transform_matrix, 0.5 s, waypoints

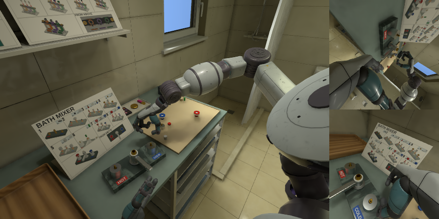R 737 -30 920, -15 18 -97, 90 43 -6, 27, tips 24 26 133, 25 91 136, 8 54 92. L 503 179 972, 7 -85 52, -45 44 78, 119, tips 21 14 152, 30 -130 154, 6 -130 154. Base. Camera 236 388 1504, 56 -61 -56, -75 -67 -1
right matrix: -0.406 0.901 -0.151 0.737 0.886 0.429 0.175 -0.030 0.223 -0.063 -0.973 0.920; gripper: 0.027; thumb: 0.024 0.026 0.133; index: 0.025 0.091 0.136; middle: 0.008 0.054 0.092
left matrix: 0.893 -0.445 0.072 0.503 0.289 0.442 -0.849 0.179 0.346 0.779 0.523 0.972; gripper: 0.119; thumb: 0.021 0.014 0.152; index: 0.030 -0.130 0.154; middle: 0.006 -0.130 0.154
base: 0.000 0.000 0.000

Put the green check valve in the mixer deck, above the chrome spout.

right matrix: -0.004 0.999 -0.045 0.785 0.990 0.010 0.138 -0.225 0.138 -0.044 -0.989 0.901; index: 0.024 0.091 0.136
left matrix: 0.893 -0.445 0.072 0.503 0.289 0.443 -0.849 0.178 0.346 0.778 0.524 0.972
